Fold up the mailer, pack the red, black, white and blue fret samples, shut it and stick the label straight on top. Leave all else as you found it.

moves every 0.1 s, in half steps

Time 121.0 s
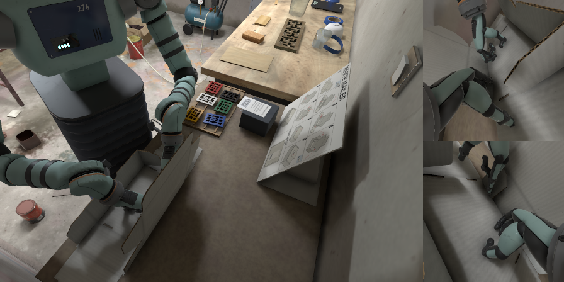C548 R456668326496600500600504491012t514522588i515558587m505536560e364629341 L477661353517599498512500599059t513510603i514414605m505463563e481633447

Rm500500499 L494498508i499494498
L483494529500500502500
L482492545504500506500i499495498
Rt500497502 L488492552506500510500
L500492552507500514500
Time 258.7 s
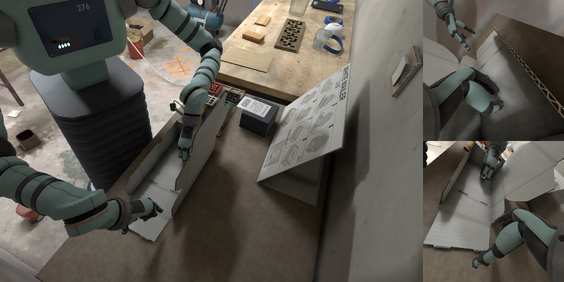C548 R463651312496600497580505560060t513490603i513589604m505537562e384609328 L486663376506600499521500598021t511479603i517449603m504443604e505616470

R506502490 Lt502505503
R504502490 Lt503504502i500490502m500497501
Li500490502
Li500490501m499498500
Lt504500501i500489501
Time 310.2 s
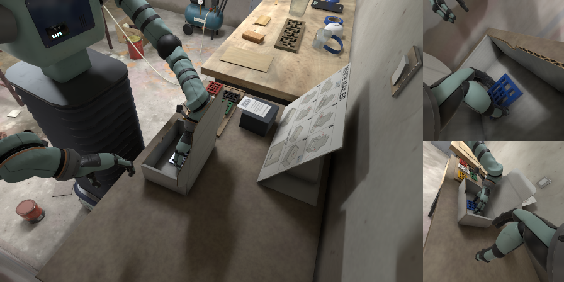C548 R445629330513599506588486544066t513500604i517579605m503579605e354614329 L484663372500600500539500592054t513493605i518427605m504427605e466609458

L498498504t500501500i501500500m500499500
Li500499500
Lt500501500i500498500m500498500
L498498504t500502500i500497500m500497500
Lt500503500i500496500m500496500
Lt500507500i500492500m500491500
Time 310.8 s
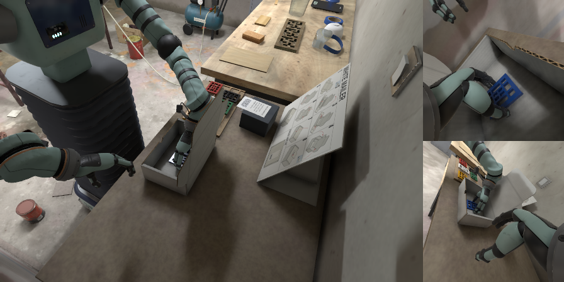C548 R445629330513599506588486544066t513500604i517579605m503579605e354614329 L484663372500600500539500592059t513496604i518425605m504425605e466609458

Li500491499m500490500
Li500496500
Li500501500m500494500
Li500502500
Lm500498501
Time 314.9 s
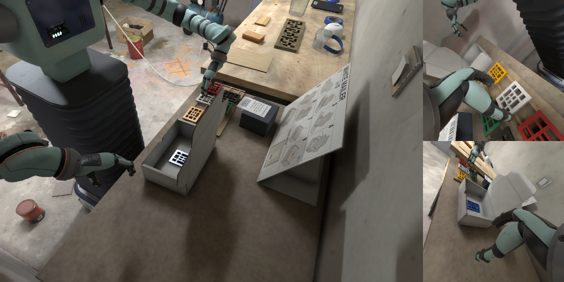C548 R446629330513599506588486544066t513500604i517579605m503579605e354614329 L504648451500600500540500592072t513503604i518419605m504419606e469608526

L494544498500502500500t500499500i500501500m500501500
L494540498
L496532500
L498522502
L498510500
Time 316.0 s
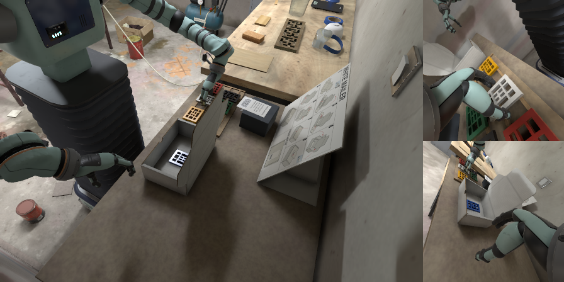C548 R445629330513599506588486544066t513500604i517579605m503579605e354614329 L503660450500600499541501591062t513498605i518425605m504422605e466613524

Lt500495500i500506500m500506500
Lt500495500i500506500
Lt500501500i500501500m500505501
Lt500501500m500505501
hold
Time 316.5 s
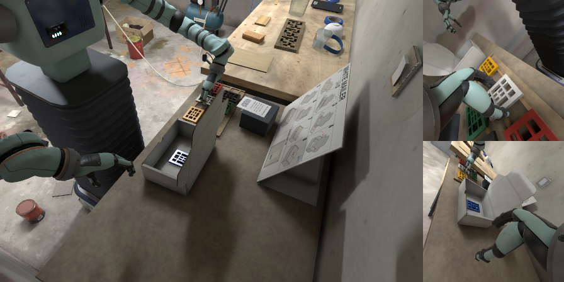C548 R445629330513599506588486544066t513500604i517579605m503579605e354614329 L503660450500600499541501591058t512497604i518428605m504425605e466613524

Lm500505500
hold
Lm500505500
Lm500505500
hold
Lm500505500
hold
Lt500498500i500501500m500500501
Lt500494500i500504500m500501500
Lt501489500i500507500m500503500
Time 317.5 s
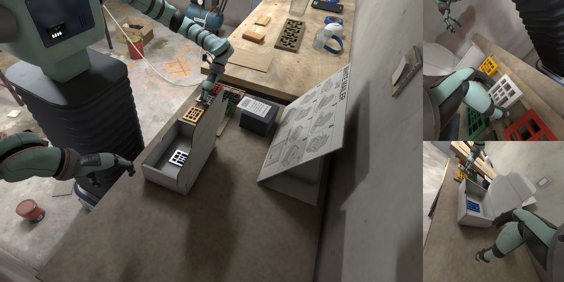C548 R445629330513599506588486544066t513500604i517579605m503579605e354614329 L503660450500600499541501591055t513496604i518429605m504428605e466613524

Lt501488500i500508500m500504500
hold
L498490502t500489500i499509500m500506500
L498470500
L495456482t500488500
L488458456
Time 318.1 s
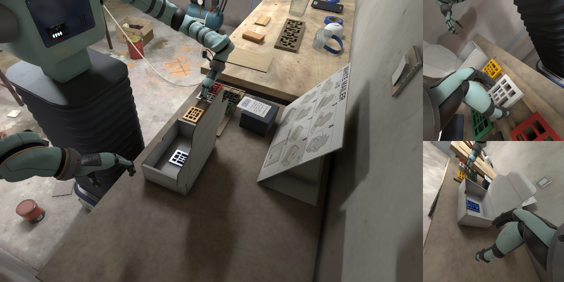C548 R446629330513599506588486544066t513500604i517579605m503579605e354614329 L503655448500600500541500591054t512496605i518430606m504429605e468611524

L481458433
L479454413500498500500
L477458413
L481466433
L486472448
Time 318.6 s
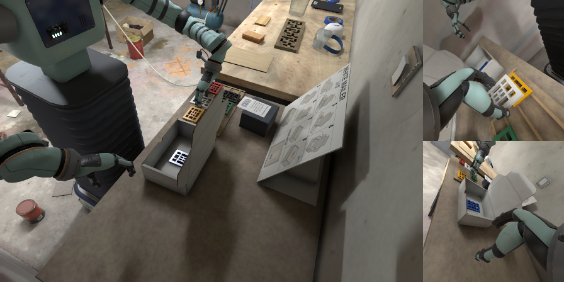C548 R446629330513599506588486544066t513500604i517579605m503579605e354614329 L498645428500600501540499592054t512496605i518430606m504429605e475608511

L486476452e510500458
L484478439e510502446
L479482415e511500424
L477488409
L481492427
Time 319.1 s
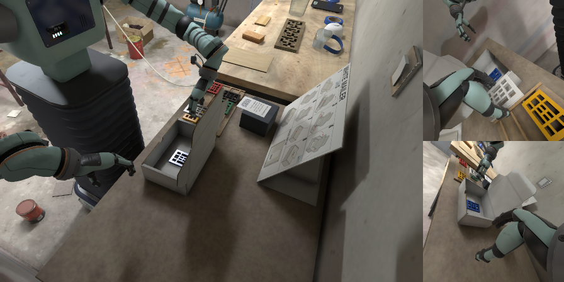C548 R446629330513599506588486544066t513500604i517579605m503579605e354614329 L493641408500600501540500592054t512496605i518430606m504429605e478608494

L484496443
L484496449
L486496450
L486496448
L486496446
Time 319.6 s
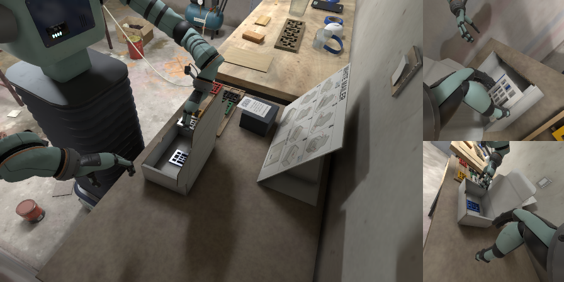C548 R445629330513599506588486544066t513500604i517579605m503579605e354614329 L489640392500600500540500592054t512496605i518430606m504429605e477606480

L486498448
L484498441
L481500429
L484514437
L486536460
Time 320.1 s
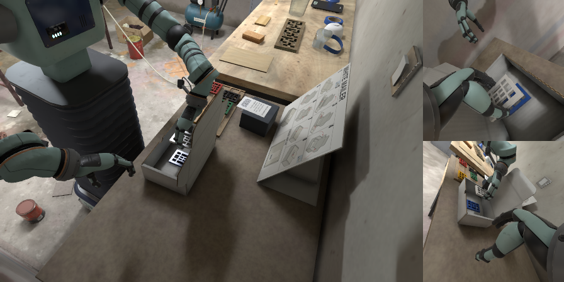C548 R445629330513599506588486544066t513500604i517579605m503579605e354614329 L485642374499600501540500592054t512496605i518430606m504429605e473603463

L493554482498498498500
L498562498
L498554504
L500540504
L500530502
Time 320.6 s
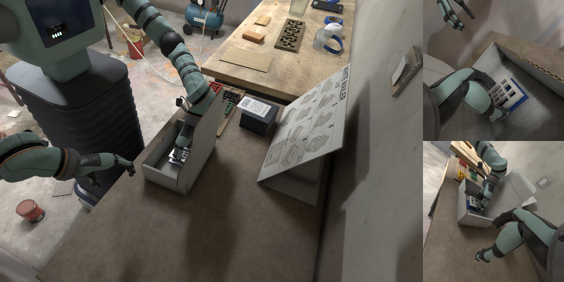C548 R446629330513599506588486544066t513500604i517579605m503579605e354614329 L484656372500600500540500592054t512496605i518430606m504429605e468608459

L498524502
L498516504
hold
hold
Lt500490500i500505500m500503500
Lt500497500i500502500m500501500
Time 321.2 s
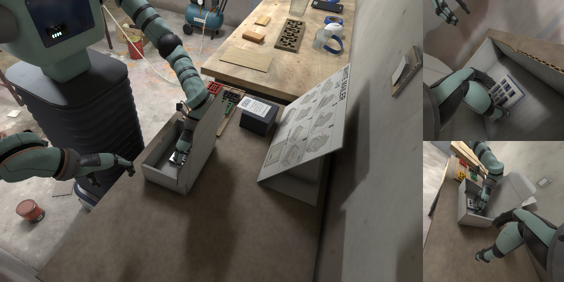C548 R445629330513599506588486544066t513500604i517579605m503579605e354614329 L484661372500600500539500592055t512496605i518429606m504429605e466609458

Lt500501500i500499500m500499500
Lt500501500i500499500m500499500
L498496502t500502500i500498500m500498500
L498496502t500502500i500498500m500497500
Lt500506500i500493500m500493500
Lt500510499i500488500m500488500
Lt501511499i500486499m500485500
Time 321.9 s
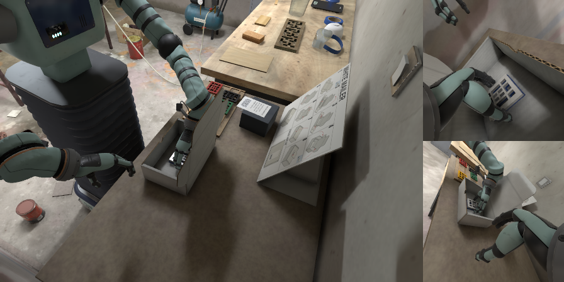C548 R445629330513599506588486544066t513500604i517579605m503579605e354614329 L484661372500600500539500592070t512503604i518421606m504421605e466609458

hold
Li500495499
hold
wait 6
L500494502
L500490502
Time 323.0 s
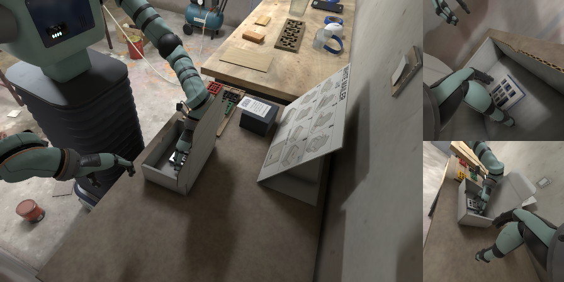C548 R445629330513599506588486544066t513500604i517579605m503579605e354614329 L484661372500600500539500592081t513511603i518412605m504410605e467609458

L498482504
L498466504
L498448502
L498430504
L500420510
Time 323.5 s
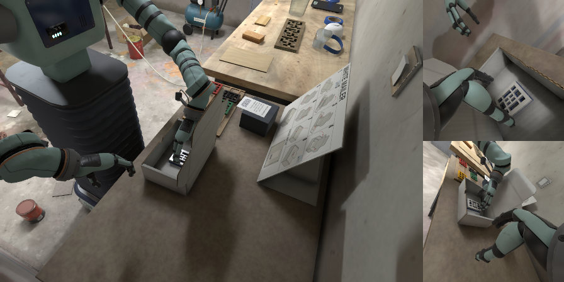C548 R445629330513599506588486544066t513500604i517579605m503579605e354614329 L484650372501600500539500592081t513511603i518412605m504410605e470606460

L505434528
L512456550
L519476577
L524490597
L526498607
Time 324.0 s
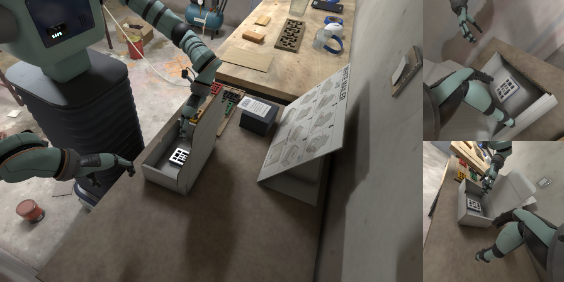C548 R445629330513599507588486544066t513500604i517579605m503579605e354614329 L489640390501600499539500592081t513511603i518412605m504410605e476606476

L528498611502502502500
L528498609
L528498609
L526498609e493502586
L526500611
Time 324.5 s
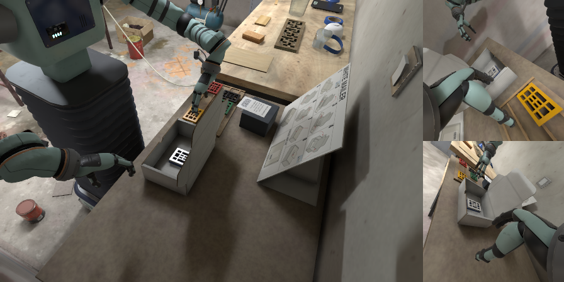C548 R445629330513599507588486544066t513500604i517579605m503579605e354614329 L497639420501600500540500592081t513511603i518412605m504410605e477607502

L528500609
L528498609
L526498609
L526500609
L526508603
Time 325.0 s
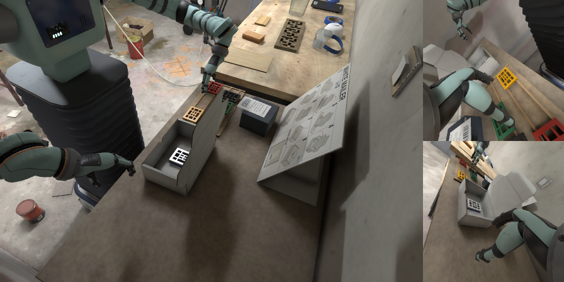C548 R446629330513599506588486544066t513500604i517579605m503579605e354614329 L505640449500600500540500592081t513511603i518412605m504410605e473603524

L524516595500502500500
L521524587e477502535
L519528577
L514526564
L510520548
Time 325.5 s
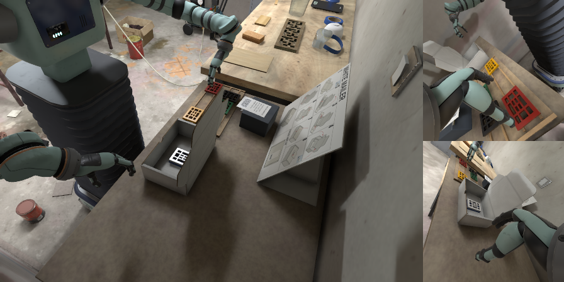C548 R446629330513599506588486544066t513500604i517579605m503579605e354614329 L510647470500600499541501591081t513511603i518412605m504410605e466603535

R498498500 L505512526
L500502506502500500500
hold
L498496500
hold
hold
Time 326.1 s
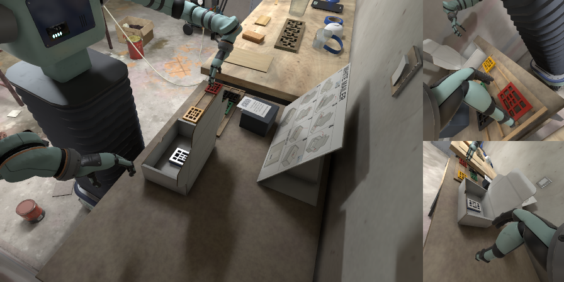C548 R446629330513599506588486544066t513500604i517579605m503579605e354614329 L511648472500600500541500591081t513511603i518412605m504410605e466603536

L498518500
L498540500
L498544500
L498540500
L498532500
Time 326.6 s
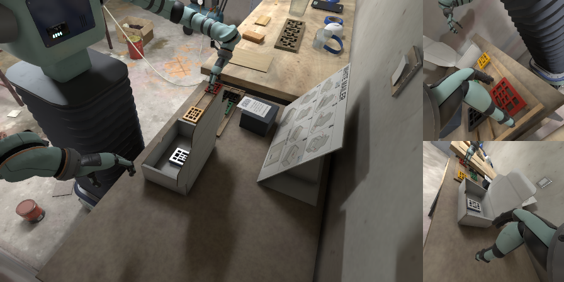C548 R446629330513599506588486544066t513500604i517579605m503579605e354614329 L511656472500600500541500591081t513511603i518412605m504410605e464607533

L498522500
L498510502
hold
L498498500
hold
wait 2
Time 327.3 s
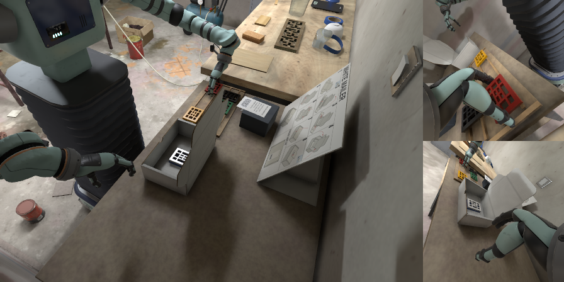C548 R446629330513599506588486544066t513500604i517579605m503579605e354614329 L511661472500600500541500591081t513511603i518412605m504410605e464609532

L498496500
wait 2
Lt500493502i500503501m500503500
Lt500491502i500505501m500505500
Lt500492501i500505500
Lt500499500i500501500m500505500
Li500497499m500505500
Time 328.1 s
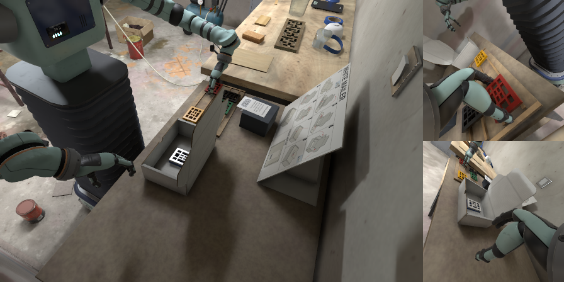C548 R446629330513599506588486544066t513500604i517579605m503579605e354614329 L511661471500600500541500591078t513506604i518417606m504415605e464609532

Lm500505500
Lm500505500
Lt500496501i500498499m499500500
Lt499491501i500501500m500501500
Lt499487502i500504501m500503500
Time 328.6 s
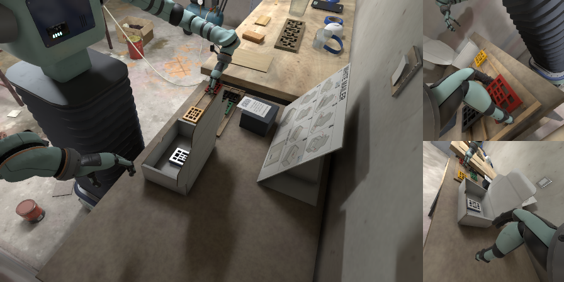C548 R446629330513599506588486544066t513500604i517579605m503579605e354614329 L511661471500600500541500591077t513506604i518416606m503418605e464609532

L498494500t500487502i500504501m500505500
L498476496i500505501
L496460490
L489460468
L482470443
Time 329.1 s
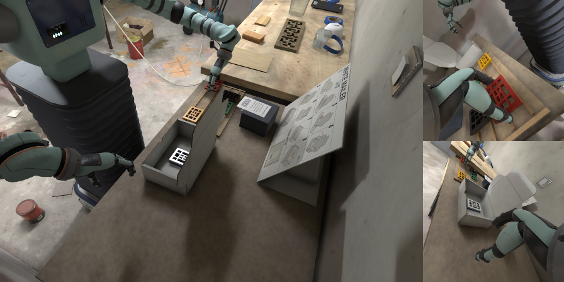C548 R446629330513599506588486544066t513500604i517579605m503579605e354614329 L510655468500600500541500591075t513505604i518418606m503419605e465607533

L482476437
L484480443
L484482447
L484482447
L484482447
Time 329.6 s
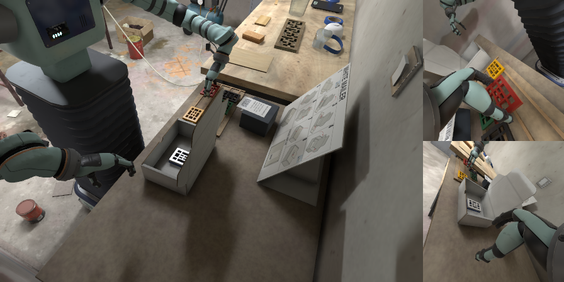C548 R446629330513599506588486544066t513500604i517579605m503579605e354614329 L506650453500600501541499591075t513505604i518418606m503419605e469607526

L484480447
L484482447
L484482447e511508464
L484482447e511508462
L484480447
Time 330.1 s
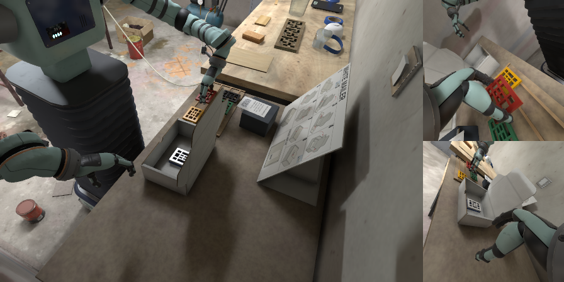C548 R446629330513599506588486544066t513500604i517579605m503579605e354614329 L502645436500600501541500591075t513505604i518418606m503419605e473608516

L484482447
L484482447
L484484447
L484486447
L484486447
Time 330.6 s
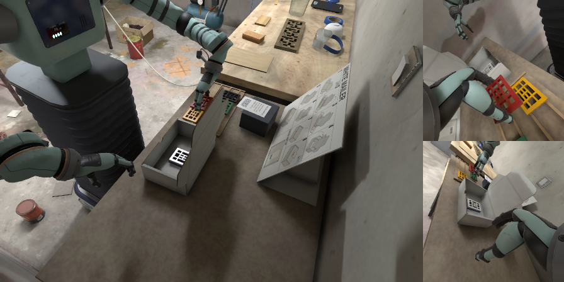C548 R446629330513599506588486544066t513500604i517579605m503579605e354614329 L498642421500600501541500591075t513505604i518418606m503419605e477608505

L482486447
L484490447
L484494447498498500500
L484496447
L482496447t501487502i499503501
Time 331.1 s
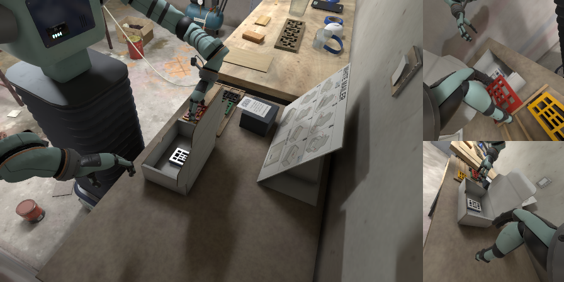C548 R446629330513599506588486544066t513500604i517579605m503579605e354614329 L493640406499600500540500592075t513505604i518418606m503419605e478607492

L484496445
L484498445e492502444
L484496447
L482494443
L477496425
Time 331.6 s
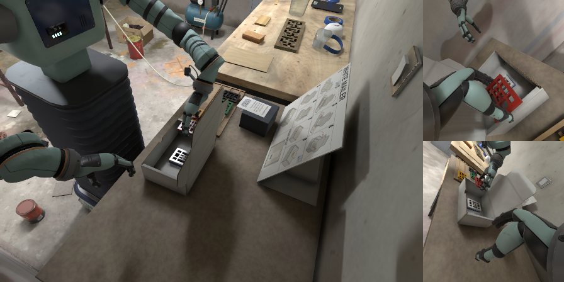C548 R445629330513599506588486544066t513500604i517579605m503579605e354614329 L489640389499600500540500592075t513505605i517417606m503418605e477606477

L475500409
L477514423
L482530447
L491548474
L498560496
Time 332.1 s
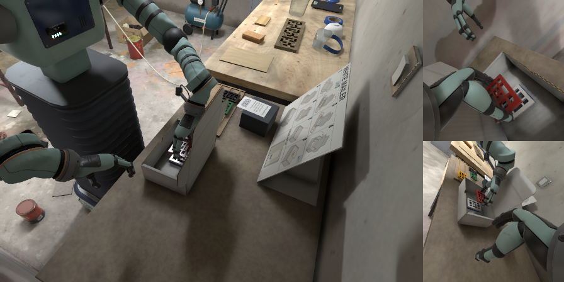C548 R445629330513599506588486544066t513500604i517579605m503579605e354614329 L484647371499600500540500592075t513504605i517416606m503418605e470605460

L500552506
L498536504t499489501m501506500
L498528504
L498524502
L498512502
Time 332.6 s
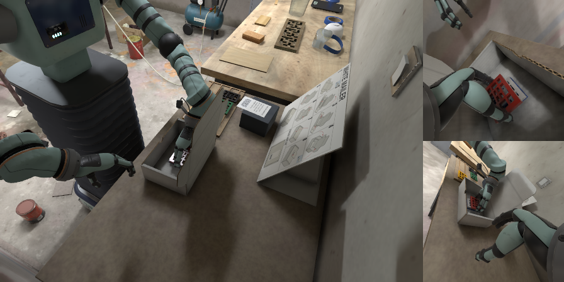C548 R445629330513599506588486544066t513500604i517579605m503579605e354614329 L484658372500600500540500592075t513504604i517417606m504418605e467608458

hold
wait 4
L500496504
hold
hold
L498496504
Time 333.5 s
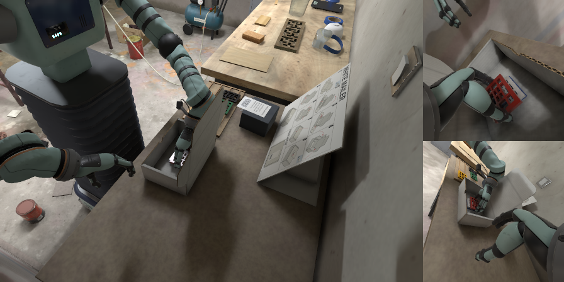C548 R445629330513599506588486544066t513500604i517579605m503579605e354614329 L484659372500600500540500592075t513504604i517417606m504418605e467609458

hold
Lt499492502i501503501m500504501
Lt500497500i500501500m500501500
Lt500501500i500499500m500499500
Li499499500m500499500
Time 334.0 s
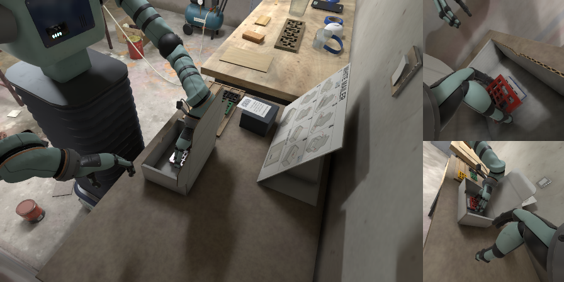C548 R445629330513599506588486544066t513500604i517579605m503579605e354614329 L484659372500600500540500592076t512506604i517417606m504418605e467609459

Lt500501500i500498499m500498500
Lt500501500m500497500
Lt500505499i500498500m500494500
Lt500504499i500497499
Li500497500
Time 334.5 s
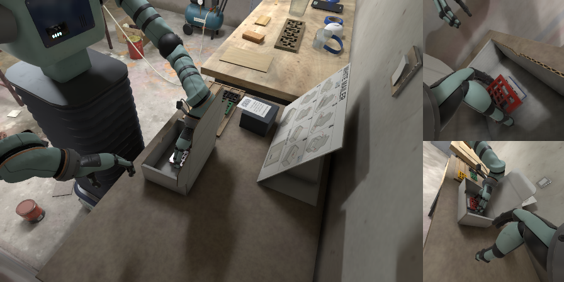C548 R445629330513599506588486544066t513500604i517579605m503579605e354614329 L484659372500600500540500592081t512510603i517414605m504412605e467609459

Li501497499
hold
Lt500499500
hold
L498494502i500497499
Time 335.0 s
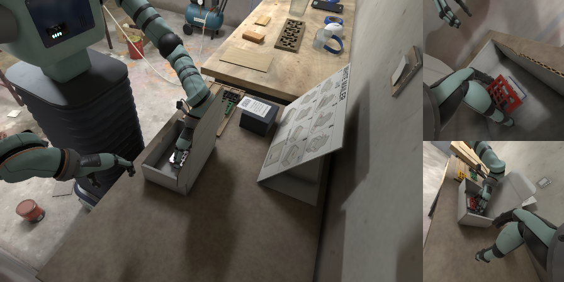C548 R445629330513599506588486544066t513500604i517579605m503579605e354614329 L484659372500600500540500592081t512510603i518414605m504411605e467609459

hold
L500488504
L500476504
L498456502
L498438504500498500500
